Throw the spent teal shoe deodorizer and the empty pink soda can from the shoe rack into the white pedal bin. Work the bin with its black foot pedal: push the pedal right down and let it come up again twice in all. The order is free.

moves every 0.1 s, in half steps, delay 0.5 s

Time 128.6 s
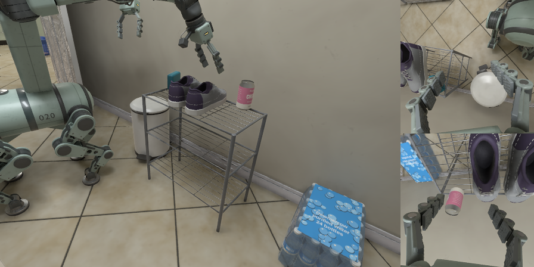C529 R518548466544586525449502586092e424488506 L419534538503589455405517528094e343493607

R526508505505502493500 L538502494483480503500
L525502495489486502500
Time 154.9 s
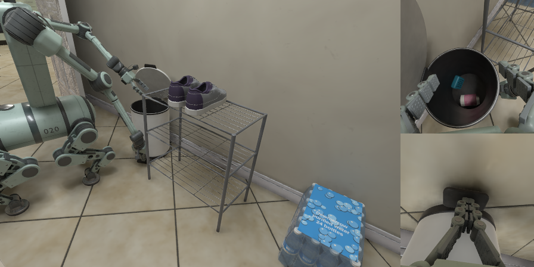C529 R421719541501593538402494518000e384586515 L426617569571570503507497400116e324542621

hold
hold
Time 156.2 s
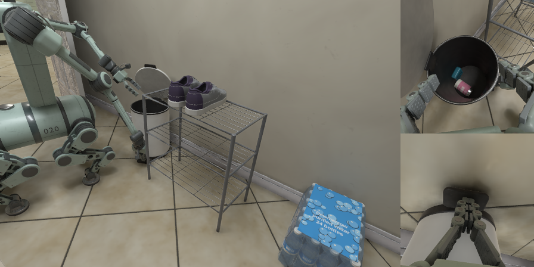C529 R421719541501593538402494518000e384586515 L411616572569572507514497401116e314541625

hold
hold
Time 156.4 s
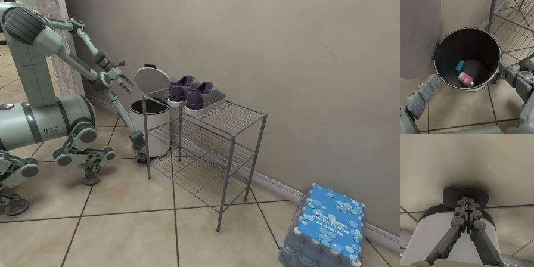C529 R421719541501593538402494518000e384586516 L403613574567574510515500401116e309538628

R500502500500500500540 L501500502
R500502500500500500540 L510496494500502500500
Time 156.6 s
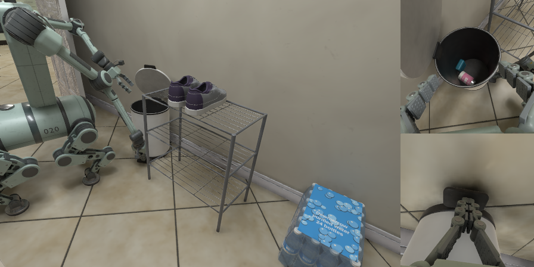C529 R421718541502593538402495518000e383585516 L403613574567574510515499401116e309538628

R500502500500500500540 L522490482500506500500
R500502500500500500540 L540478465499514498500
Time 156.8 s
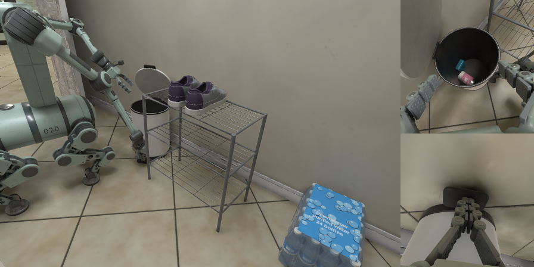C529 R421719541502593538402494518000e383585516 L402613574567574510515500401116e309538628

R500502500500500500540 L556466453501520497500e552476481
R499502498500500500540 L568456446501522497500e563460477
R499502498500500500540 L574448445499524498500e560452476
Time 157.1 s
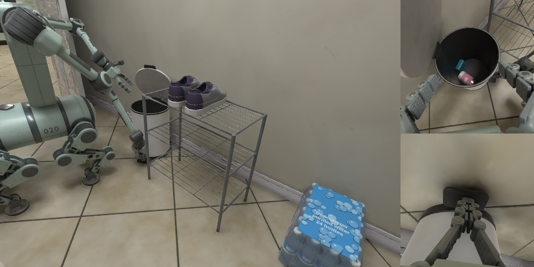C529 R421719541502593538402494518000e383585516 L403613574567574510515500401116e309538628

R500502500500500500540 L575440449499524498500e553448476
R501502502500500500540 L573434455501524497500e550446471
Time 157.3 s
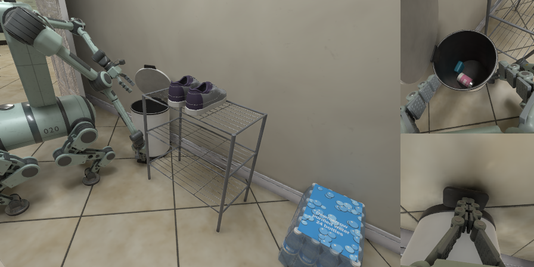C529 R421719541502593538402494518003e383585516 L406611571567574507511499401116e311538627

R500500500500500500540 L574430459501526497500e546438468
R500498500500500500535 L571428463499526498500e541434467
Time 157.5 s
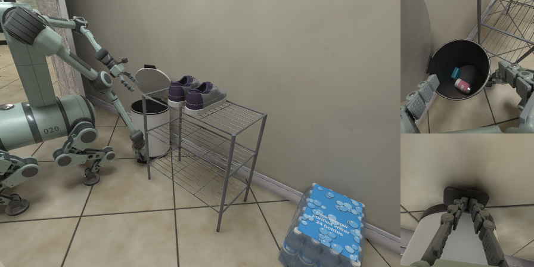C529 R421719541502593538402495518020e383585516 L411608567568573503505500400116e316535625

R500492500 L566432466498522497500e535444468
R501484502 L557440471500520496500
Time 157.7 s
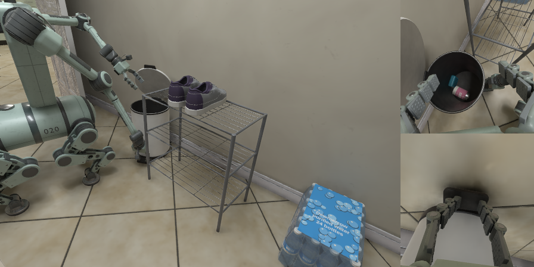C529 R421719541501593538402494518058e383585516 L421601559568573495494499400116e324530623

R500480500 L542456480501514497500
R497478499 L525474488499508498500
